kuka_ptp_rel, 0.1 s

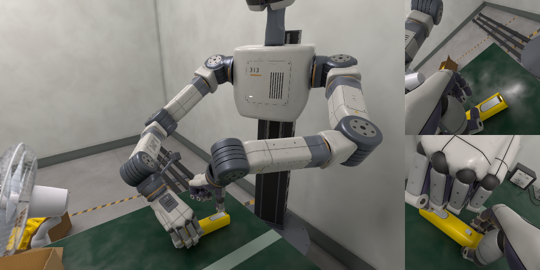R joints 57 22 -56 61 92 -70 -42, 612 -64 23, -22 14 -97, 34 94 6, 28, tips 16 24 125, 21 68 126, 4 65 125, -13 64 122, -27 64 109. L joints 69 12 -70 64 101 -84 -75, 548 -27 78, 0 0 -100, 53 85 0, 13, tips 17 -27 106, 18 -67 107, 6 -44 75, -10 -41 66, -21 -39 59. Torso joints 621. Base. Camera 1024 221 515, -80 -45 -39, -47 88 -5

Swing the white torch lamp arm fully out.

R: GRIP(12.7)
L: PTP_REL {A1 -0.21, A2 -0.08, A3 -1.37, A4 -0.91, A5 0.62, A6 1.17, A7 -1.14}
L: GRIP(13.2)
